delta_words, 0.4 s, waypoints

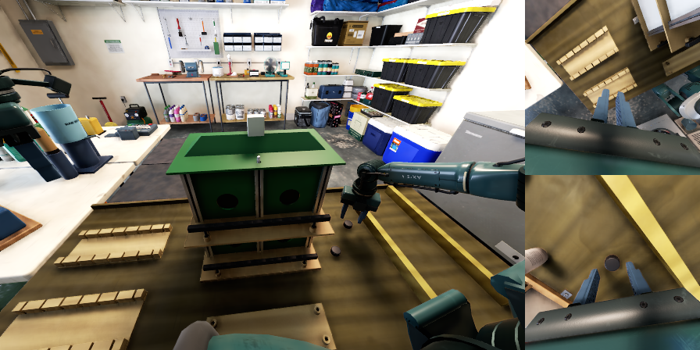R 331 506 440, 0 100 0, 91 0 -41, 48. L -394 182 266, 1 100 0, 79 0 -62, 14. Base. Head -18 35. Camera 561, 0 58 81, 100 0 0

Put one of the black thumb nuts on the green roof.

R down 41 away 1 L right 0 B500500500 E500500
